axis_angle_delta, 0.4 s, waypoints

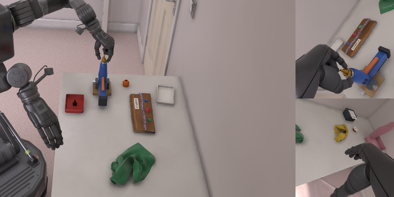R 602 -120 302, 0 0 -100, 100 0 0, 96, tips 15 -12 123, 21 106 124, 4 106 125, -13 107 122, -28 104 102. L 339 431 194, -1 -1 -100, -94 -34 1, 15, tips 15 -26 125, 15 -67 125, 6 -44 74, -10 -40 66, -21 -39 60. Base. Camera 1340 -702 1316, -40 63 -66, 77 63 13

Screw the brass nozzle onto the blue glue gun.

right position: 0.1 0.0 0.0; rotation: 0.90 -0.39 0.20 0.1
left position: 0.1 0.1 0.0; rotation: 0.01 0.01 1.00 53.6; gripper: 1.5; thumb: 0.0 0.0 0.0; index: 0.0 0.0 0.0; middle: 0.0 0.0 0.0; ring: 0.0 0.0 -0.1; little: 0.0 0.0 0.0
base: 0.0 0.0 0.0
